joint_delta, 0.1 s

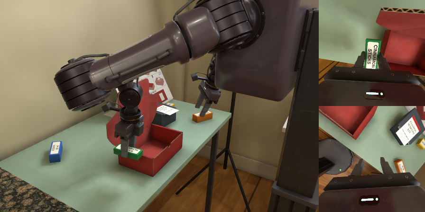R joints 83 75 -123 134 -42 -42 82, 336 -239 154, 34 3 -94, 73 -64 24, 50. L joints 59 41 -86 105 -77 -31 160, 404 146 115, 9 1 -100, 19 -98 1, 39. Torso joints 849. Base. Camera -167 759 632, 54 -75 -39, -81 -59 1

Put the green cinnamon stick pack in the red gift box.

R502503501504497499501500 L545404454451496517540496 T498 B500500500
